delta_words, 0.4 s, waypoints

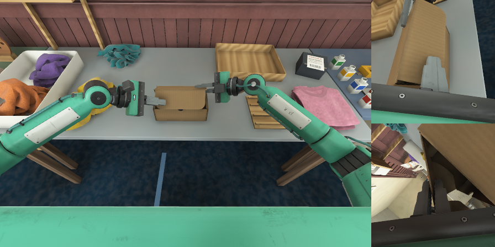R 51 461 507, -90 33 29, 9 79 -61, 7. L -87 448 419, 83 47 28, -2 54 -84, 0. Base. Head 0 54. Camera 1341, 0 81 59, 100 0 0

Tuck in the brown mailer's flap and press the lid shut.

R up 1 near 1 tipaway 0 close 7 L right 1 down 22 away 22 tipnear 1 B500500500
